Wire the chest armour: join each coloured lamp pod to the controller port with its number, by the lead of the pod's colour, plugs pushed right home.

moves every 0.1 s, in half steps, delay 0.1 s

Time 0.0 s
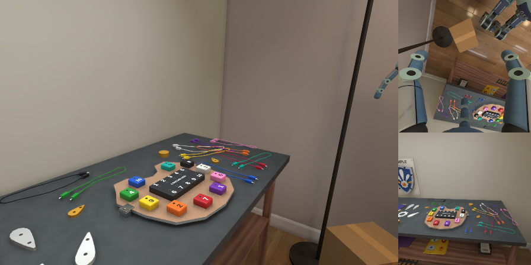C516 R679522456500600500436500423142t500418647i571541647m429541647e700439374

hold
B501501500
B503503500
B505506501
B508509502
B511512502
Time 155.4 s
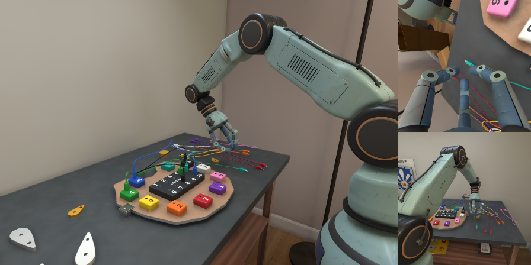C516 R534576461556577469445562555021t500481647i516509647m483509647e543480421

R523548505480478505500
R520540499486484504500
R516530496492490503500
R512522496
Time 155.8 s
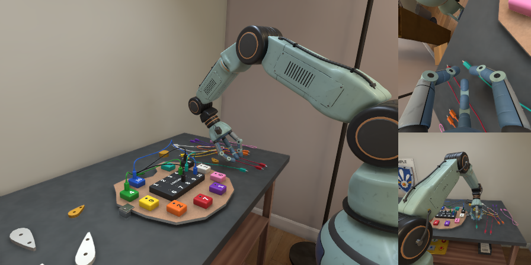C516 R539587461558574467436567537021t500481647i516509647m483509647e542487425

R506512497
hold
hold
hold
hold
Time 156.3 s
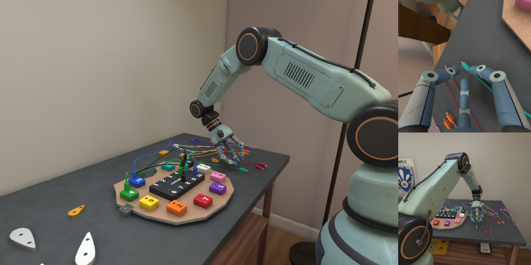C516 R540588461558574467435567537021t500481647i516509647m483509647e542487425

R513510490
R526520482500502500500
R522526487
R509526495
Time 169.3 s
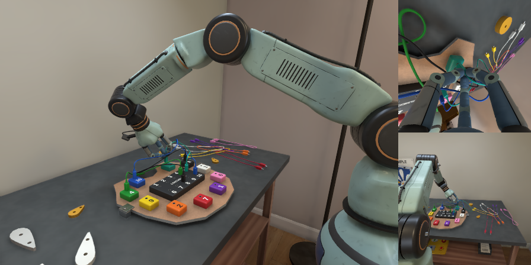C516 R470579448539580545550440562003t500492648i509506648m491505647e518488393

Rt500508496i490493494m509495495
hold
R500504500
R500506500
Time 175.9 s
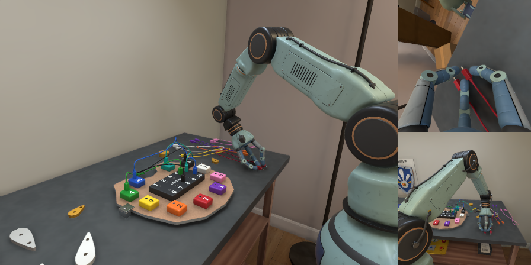C516 R561594464555575463438567542022t500481647i516509646m483510646e551486431

Rm500500501
hold
Rm500500501
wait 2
R500502498t500505500i496498500m504498500
R500504498
R500508500t500505500i496498500m505498500
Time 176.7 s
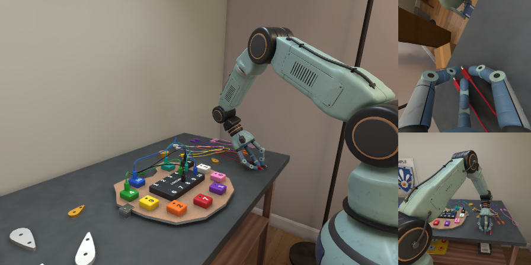C516 R561594464555575463438567542017t500483647i515508646m485508647e551486431

R500508502t500505500i496498500m505498500
R500508500t500502499i496500499m504500499
R502508498t500511494i485494491m515494491
Rt500517489i477490484m523490484
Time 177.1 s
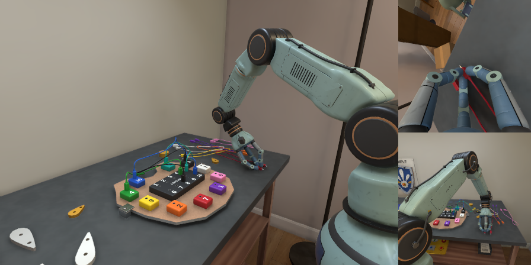C516 R561595464555575463438567542006t500489645i512503645m489503645e551487432

R502502500t500518488i474489481m526489481
R500492500t500521486i470487476m530487476
R500480500t500522484i467486472m532486472
R500460500t500521485i465485471m533485471
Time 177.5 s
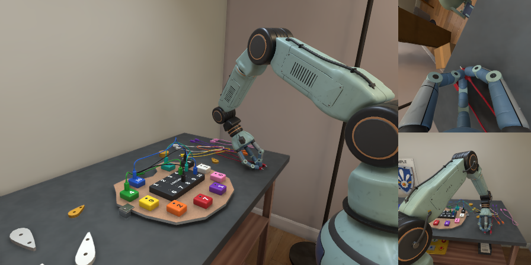C516 R561594464555574463438567542002t500493643i511502644m491502644e551486431

R500446500m532486471
R500450500i465486470m533486471
R500464500
R500482500t500520486
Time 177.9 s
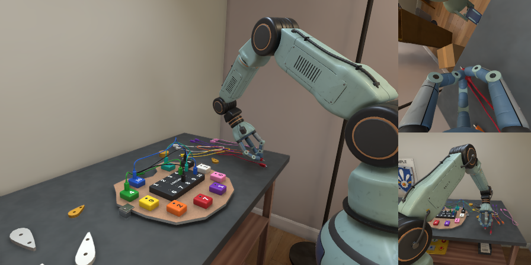C516 R562584464555575463438566542002t500494643i511501644m491501644e553480428

R500494500
hold
Rm533487472
R498498498t500519487i465487470
R490480485505502503500
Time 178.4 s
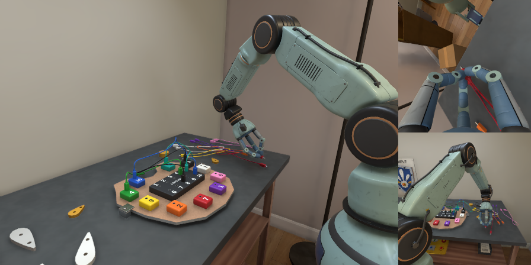C516 R561583464555575463438567542002t500494643i511502644m491502644e553479428

R478456469511506509500
R467434452518510514500i464487470
R460422441523512519500
R455426435527512521500i464488470
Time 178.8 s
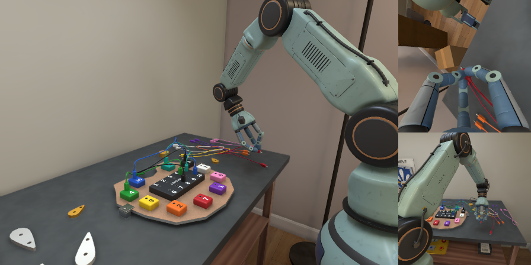C516 R556573457548582468436557551002t500494643i511502644m491502644e555468419

R452436432527514523500m533488472
R450450430527516523500t500518488
R450460430527516523500
R450470430527514523500
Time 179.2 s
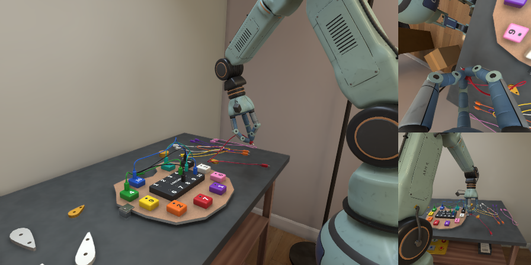C516 R545560442531594484435533568001t500494643i511502644m491502644e562450397

R450478430527514523500
R450484428528514525500t500517488
R452488430525514523500
R450492430525514523500i464488469
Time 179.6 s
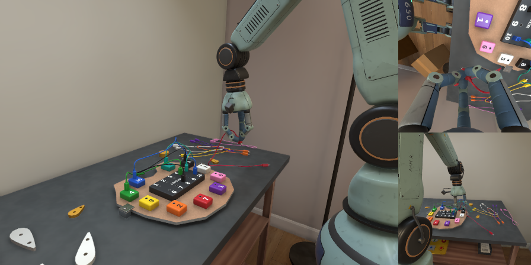C516 R532556426512599505440503580002t500494643i511502644m491502644e575440376

R448494430527514523500t500517489
R453500434525514521500
R455504435523512521500t500516489i463488469
R458510443521510519500i464489470
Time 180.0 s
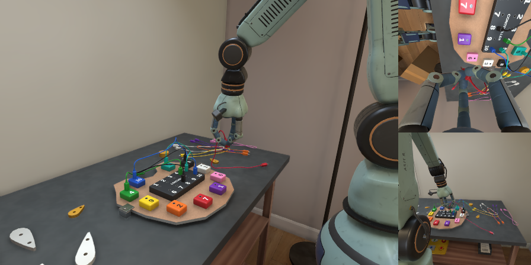C516 R521555411497597524449478583002t500494643i511502644m491502644e583437370

R462514447519510518500m533488472
R465520450516510516500t500516490
R466524454516510514500
R466532456516508514500t500515490m533489472
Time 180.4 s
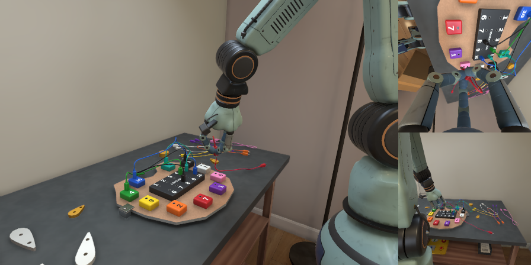C516 R514559402490593536456464582002t500494643i511502644m491502644e581438370

R468538456516508514500i465490471
R470548458516510514500m533489473
R472554459514510514500t500514491
R478556471512506513500
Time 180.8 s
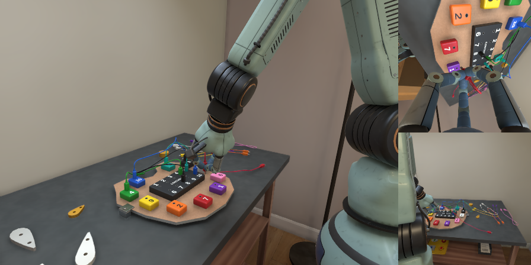C516 R508568393484587547466450580002t500494643i511502644m491502644e568441370

R488552485509504509500
R497542494
R502530500
R502514502
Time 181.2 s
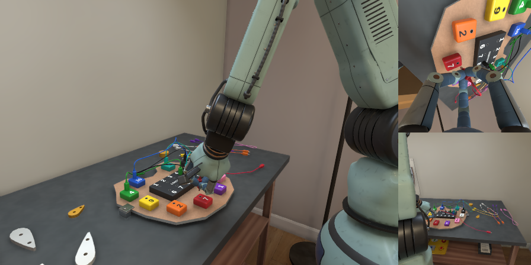C516 R505578390481583552470444577002t500494643i511502644m491502644e553446368

Rt501513491
R500500500
Rt501513492
Ri464490470
